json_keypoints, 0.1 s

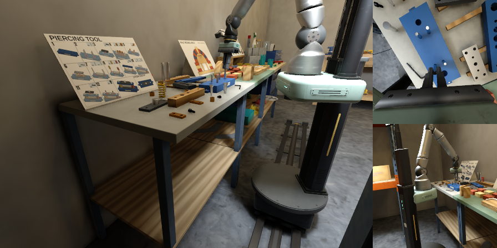R 411 -64 927, 12 13 -98, 73 -68 0, 9. Base. Camera 421 1015 1020, 18 -91 -38, -98 -19 -3
{"arm": {"points": [396.1, -79.5, 1045.6, 400.2, -54.4, 927.4, 421.1, -74.0, 927.5]}, "base": [0.0, 0.0, 0.000]}

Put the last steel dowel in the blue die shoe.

{"arm": {"points": [396.3, -80.0, 1035.9, 401.2, -55.7, 917.7, 420.3, -73.7, 917.8]}, "base": [-0.1, -0.2, 0.000]}
